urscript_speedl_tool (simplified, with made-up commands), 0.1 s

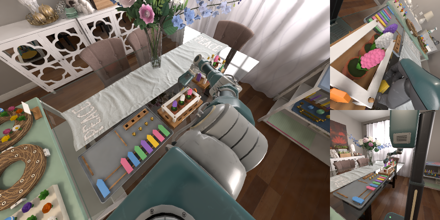R 134 656 563, -13 98 13, -75 -1 -66, 20, tips 15 22 124, 14 70 126, 7 45 65, -10 42 58, -22 41 53. Base. Head -46 60. Camera 755, 0 87 49, 100 0 0

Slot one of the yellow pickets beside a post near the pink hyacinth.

speedl(in_tool([0.003, -0.002, 0.003, -0.02, 0.06, 0.00]), a=5)
rq_move(193)
set_thumb([-0.002, -0.023, 0.001])
set_index([0.003, 0.022, 0.001])
set_middle([0.000, 0.000, 0.000])
set_ring([0.000, 0.000, 0.000])
set_little([0.000, 0.000, 0.000])
set_base([0.000, 0.000, 0.00])
set_head([0.00, 0.00])
